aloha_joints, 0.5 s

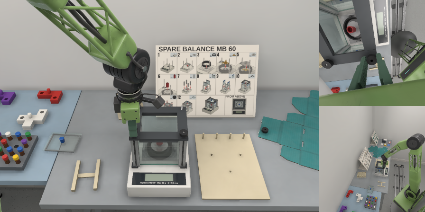R joints -4 13 131 0 36 -127, 566 32 211, 0 0 -100, -76 -65 0, 24. Torso joints 577. Base. Camera 130 -398 814, 61 47 -64, 60 -80 -1
[-0.062, 0.227, 2.292, 0.006, 0.622, -2.221, 0.23, 0.577, 0.000, 0.000, 0.000]

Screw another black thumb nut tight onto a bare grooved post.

[-0.062, 0.235, 2.300, 0.006, 0.606, -2.221, 0.15, 0.577, 0.000, 0.000, 0.000]
